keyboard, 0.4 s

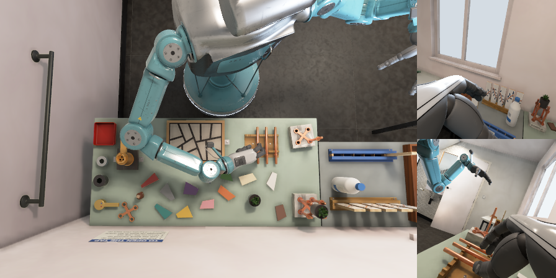R 167 1050 84, 45 79 42, 87 -50 0, 23, tips 15 28 124, 21 66 126, 4 66 125. L 569 804 273, -51 62 -60, -70 11 71, 96, tips 15 12 123, 21 -106 124, 4 -106 125. Base. Camera 1111, -1 99 11, 100 1 0

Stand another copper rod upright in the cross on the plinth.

R> d13 f23 w12 e1 x7 thumb 0 3 -1 index 0 -4 0 middle 1 -2 0
